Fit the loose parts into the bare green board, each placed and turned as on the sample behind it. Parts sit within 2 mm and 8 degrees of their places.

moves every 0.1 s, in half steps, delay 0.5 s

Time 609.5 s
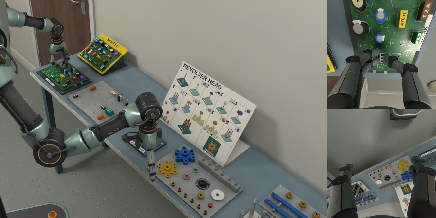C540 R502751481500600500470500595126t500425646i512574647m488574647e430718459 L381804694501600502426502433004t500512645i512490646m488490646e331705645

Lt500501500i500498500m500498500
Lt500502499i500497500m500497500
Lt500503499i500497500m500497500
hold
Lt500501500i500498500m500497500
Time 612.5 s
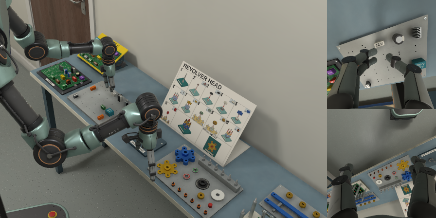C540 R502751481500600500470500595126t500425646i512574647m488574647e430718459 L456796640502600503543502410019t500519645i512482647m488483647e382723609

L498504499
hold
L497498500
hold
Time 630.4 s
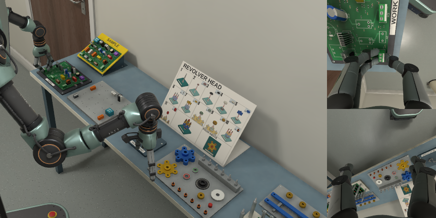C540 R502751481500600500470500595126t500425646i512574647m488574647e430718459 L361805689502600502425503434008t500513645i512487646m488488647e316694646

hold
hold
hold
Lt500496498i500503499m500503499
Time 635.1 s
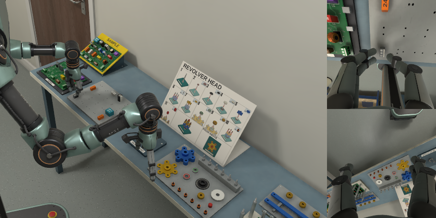C540 R502751481500600500470500595126t500425646i512574647m488574647e430718459 L411802638497600503568504427022t500520646i512481647m488481647e338727612

Lt500495500i500506500m500506500
Lt500499499i500501499m500502499
Lt500496498i500503498m500503498
Lt500492496i500505497m500505497
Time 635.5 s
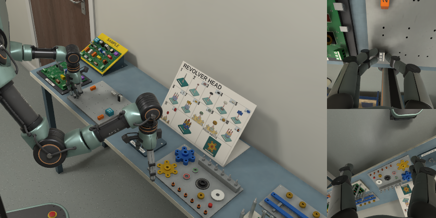C540 R502751481500600500470500595126t500425646i512574647m488574647e430718459 L411806638497600503568504427014t500516646i512485647m488485647e339727611

L498492499t500490496i500507497m500507497
L497480500i500506498
L488460509500510500500
L476446522500522500500t500492497
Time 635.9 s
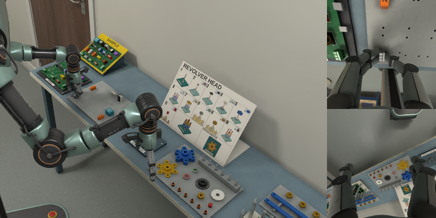C540 R502751481500600500470500595126t500425646i512574647m488574647e430718459 L411807638497600503568504427010t500515646i512487647m488488647e340727611

L453448547498548499500
L429464569498572499500
L410482588497592500500
L399494600497604500500
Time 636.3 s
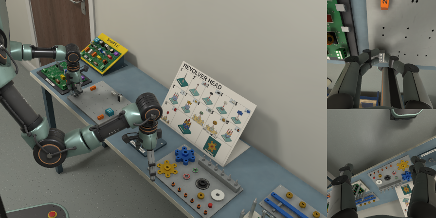C540 R502751481500600500470500595126t500425646i512574647m488574647e430718459 L411804639497600503568504427008t500514645i512488646m488488647e339727611

L398498601498606499500
L404498593500600500500
L411502586500594500500
L420510578500586500500
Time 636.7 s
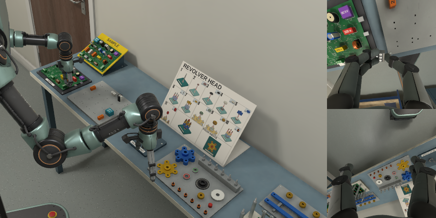C540 R502751480500600500470500595126t500425646i512574647m488574647e430718459 L400795649499600504535504406008t500514645i512488646m488488647e328719624

L438520561500566500500
L457532541500544500500
L480530517500522500500
L492520504
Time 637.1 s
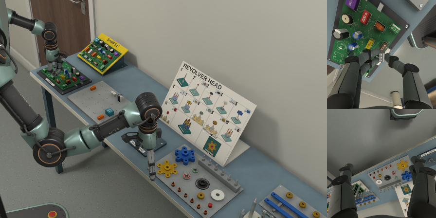C540 R502751481500600500470500595126t500425646i512574647m488574647e430718459 L379795670501600503462503407008t500514645i512488646m488488647e316697644

L497508498
hold
hold
hold
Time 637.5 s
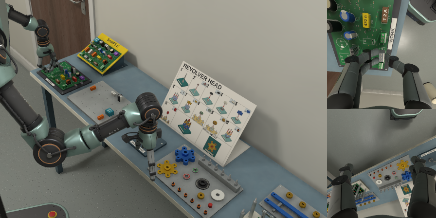C540 R502751481500600500470500595126t500425646i512574647m488574647e430718459 L368801681502600501429503430008t500514645i512488646m488488647e315690648

L498498499
L498500499500502500500
L500506500500504500500
L501512498500504500500
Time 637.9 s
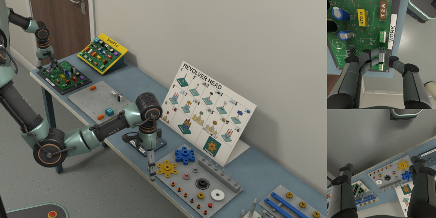C540 R502751481500600500470500595126t500425646i512574647m488574647e430718459 L368803681502600502427503431008t500514645i512488646m488488647e315694646

L502510497
L502506497
L500500500
L499498502
L496498502
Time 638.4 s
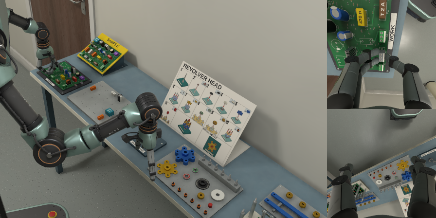C540 R502751481500600500470500595126t500425646i512574647m488574647e430718459 L368804682502600502426502433008t500514645i512488646m488488647e315695646

hold
L495500496
hold
L498504499
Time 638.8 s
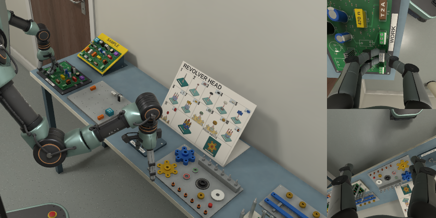C540 R502751481500600500470500595126t500425646i512574647m488574647e430718459 L368805682502600502426502433008t500514645i512488646m488488647e316697644

L500504500
hold
hold
Lt500495498i500504499m500504499
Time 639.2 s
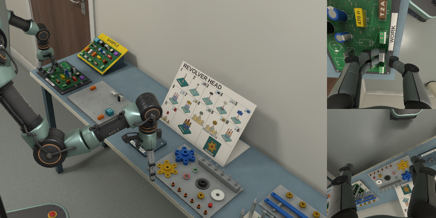C540 R502751481500600500470500595126t500425646i512574647m488574647e430718459 L368805681502600502426503433008t500514645i512488646m488488647e316697644

Lt500499500i500501500m500501500
Lt500501500i500499500m500499500
Lt500502500i500498500m500498500
Lt500503500i500496500m500496500
